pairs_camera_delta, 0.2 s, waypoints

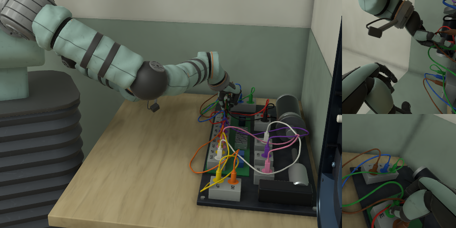R 172 -19 1501, -10 78 61, 93 -14 33, 0, tips 13 31 104, 13 49 106, 5 38 53. L 73 -109 1566, 72 16 68, -59 65 47, 29, tips 13 -11 91, 13 -68 91, 5 -36 62. Base. Camera 1484, 1 -92 -40

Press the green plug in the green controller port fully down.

R: position x=+0 y=+5 z=+2 rotation rx=-0.3 ry=+0.0 rz=+0.1 thumb thumb_x=+8 thumb_y=+46 thumb_z=-36 index index_x=+12 index_y=-45 index_z=-39 middle middle_x=+0 middle_y=+0 middle_z=+0 | L: position x=+1 y=+0 z=+0 rotation rx=-0.1 ry=+0.0 rz=+0.1 grip=+1 thumb thumb_x=+0 thumb_y=+1 thumb_z=+0 index index_x=+0 index_y=+0 index_z=+0 middle middle_x=+0 middle_y=+0 middle_z=+0 | base forward=+0 left=+0 turn_left=+0.0
